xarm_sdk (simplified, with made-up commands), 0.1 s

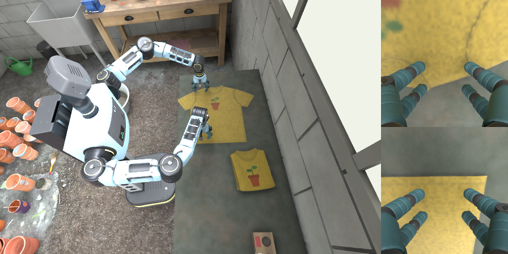R 499 1 850, 0 0 -100, -99 16 0, 52, tips 19 -34 131, 19 34 131, -19 34 131, -19 -34 131. L 553 352 850, -1 0 -100, -99 15 0, 52, tips 19 34 131, 19 -34 131, -19 -34 131, -19 34 131. Base. Camera 466 -496 1805, -2 51 -86, 98 -14 -11
right.set_servo_cartesian([498.9, 0.8, 849.6, 179.7, -0.1, -99.0])
right.set_gripper_position(392)
right.move_thumb(18.6, -34.1, 130.8)
right.move_index(18.6, 33.6, 130.9)
right.move_middle(-18.6, 33.7, 130.9)
right.move_ring(-18.6, -33.7, 130.9)
left.set_servo_cartesian([552.7, 352.3, 849.7, 179.7, -0.2, -98.6])
left.set_gripper_position(392)
left.move_thumb(18.6, 34.1, 131.1)
left.move_index(18.6, -33.6, 131.3)
left.move_middle(-18.6, -33.7, 131.2)
left.move_ring(-18.6, 34.0, 130.9)
base.move(0.0, 0.0, 0.0)

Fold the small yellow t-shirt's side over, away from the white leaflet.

right.set_servo_cartesian([498.9, 0.8, 846.2, 179.8, -0.1, -99.0])
right.set_gripper_position(397)
right.move_thumb(18.6, -34.4, 130.8)
right.move_index(18.6, 34.3, 131.0)
right.move_middle(-18.6, 34.3, 131.0)
right.move_ring(-18.6, -34.3, 131.0)
left.set_servo_cartesian([553.4, 352.1, 846.8, 179.8, -0.1, -98.6])
left.set_gripper_position(394)
left.move_thumb(18.6, 34.3, 131.1)
left.move_index(18.6, -33.7, 131.3)
left.move_middle(-18.6, -33.7, 131.3)
left.move_ring(-18.6, 33.6, 131.3)
